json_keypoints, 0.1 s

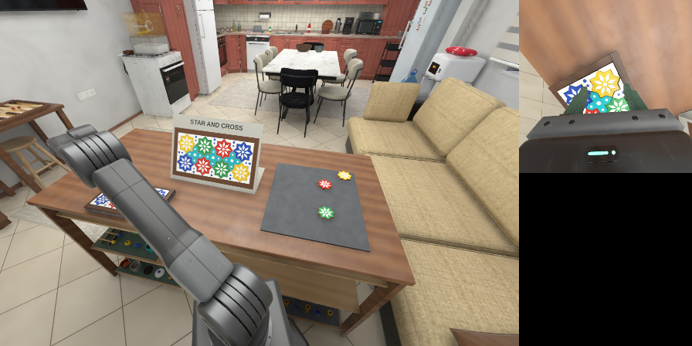R 654 461 60, 5 6 -100, 68 -73 -1, 66. Base. Camera -84 -15 634, 75 -16 -64, -21 -98 0
{"arm": {"points": [647.4, 453.7, 179.3, 624.4, 492.6, 60.1, 682.9, 429.7, 59.2]}, "base": [0.0, 0.0, 0.000]}

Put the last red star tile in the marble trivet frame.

{"arm": {"points": [638.5, 433.8, 196.2, 614.0, 474.1, 76.9, 675.0, 406.6, 76.3]}, "base": [0.0, -0.1, 0.000]}
